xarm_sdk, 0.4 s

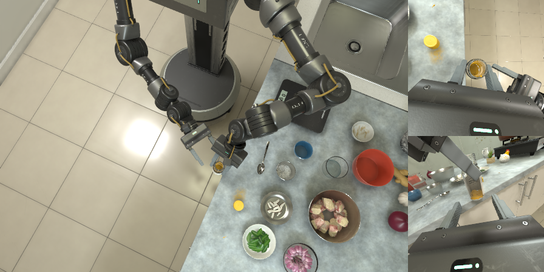R 561 318 36, 50 85 -14, 86 -51 0, 70. L 591 366 89, 55 -12 -83, -22 -97 0, 41. Camera 740 381 1101, -22 -11 -97, -42 91 0
right.set_servo_cartesian([560.6, 318.1, 35.9, -179.4, -81.9, 59.1])
right.set_gripper_position(541)
left.set_servo_cartesian([591.1, 365.5, 89.0, -179.7, -34.3, -13.1])
left.set_gripper_position(319)

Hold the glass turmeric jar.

right.set_servo_cartesian([561.2, 317.8, 35.5, -179.5, -82.0, 59.1])
right.set_gripper_position(510)
left.set_servo_cartesian([563.3, 318.8, 71.0, -179.9, -34.1, -13.2])
left.set_gripper_position(261)
